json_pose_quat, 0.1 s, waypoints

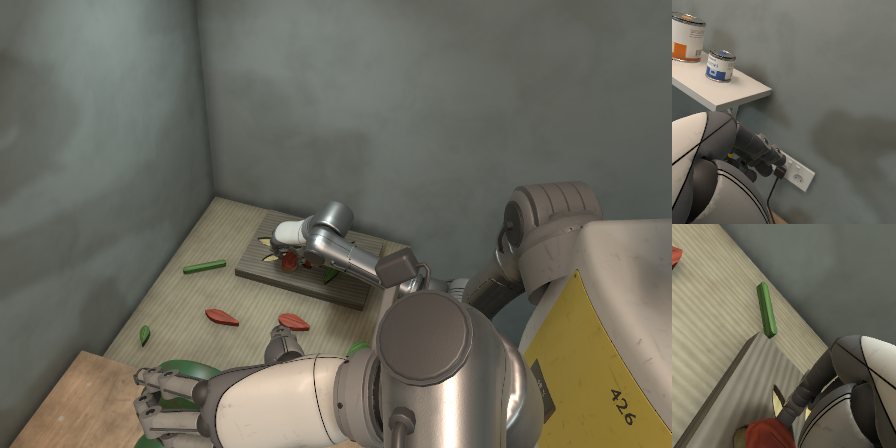R 396 -656 60, -8 -22 -97, 90 -43 3, 21, tips 14 24 134, 16 73 136, 7 48 68, -11 47 60. L 512 -24 629, 34 -72 -60, -91 -42 0, 104, tips 9 10 133, 25 -112 135, 6 -113 135, -11 -113 131. Camera 475 233 1039, -15 -71 -69, -99 13 9
{"right": {"position": [0.396, -0.656, 0.060], "rotation": [0.074, 0.842, 0.527, -0.094], "gripper": 0.021, "thumb": [0.014, 0.024, 0.134], "index": [0.016, 0.073, 0.136], "middle": [0.007, 0.048, 0.068], "ring": [-0.011, 0.047, 0.060]}, "left": {"position": [0.512, -0.024, 0.629], "rotation": [0.241, 0.756, -0.479, 0.375], "gripper": 0.104, "thumb": [0.009, 0.010, 0.133], "index": [0.025, -0.112, 0.135], "middle": [0.006, -0.113, 0.135], "ring": [-0.011, -0.113, 0.131]}}

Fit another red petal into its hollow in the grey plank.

{"right": {"position": [0.397, -0.656, 0.051], "rotation": [0.076, 0.838, 0.532, -0.094], "gripper": 0.005, "thumb": [0.015, 0.035, 0.132], "index": [0.018, 0.062, 0.133], "ring": [-0.011, 0.046, 0.061]}, "left": {"rotation": [0.241, 0.756, -0.479, 0.376]}}
